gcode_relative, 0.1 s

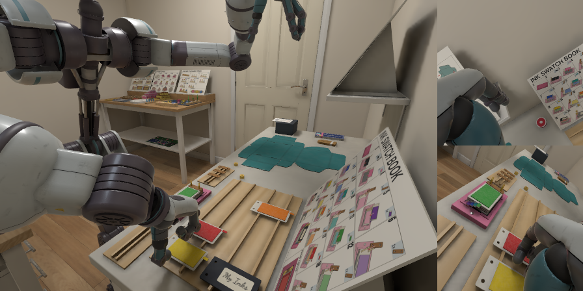R 626 -201 29, -1 0 -100, -1 100 0, 34, tips 23 20 139, 23 95 140, 8 54 92. L 659 240 496, 0 0 -100, -100 0 0, 119, tips 22 14 152, 30 -130 154, 6 -130 154. Base. Camera 906 -455 412, -51 78 -36, 84 54 -2

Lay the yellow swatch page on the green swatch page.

T1 G91 G1 X0.9 Y0.7 Z-4.4 A0.0 B0.0 C0.0 S34.5
